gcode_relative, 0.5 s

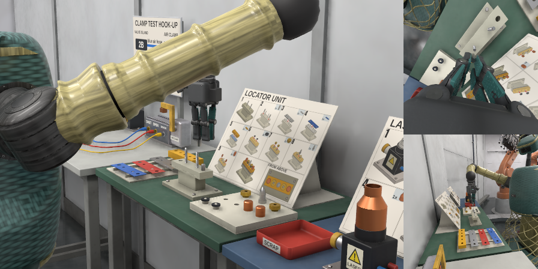R 654 -22 179, -1 0 -100, 97 24 -1, 11. Camera -411 -1201 520, 65 73 -21, 74 -67 0

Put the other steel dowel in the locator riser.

G91 G1 X9.4 Y87.9 Z-11.7 A0.0 B0.0 C-21.2 S6.8
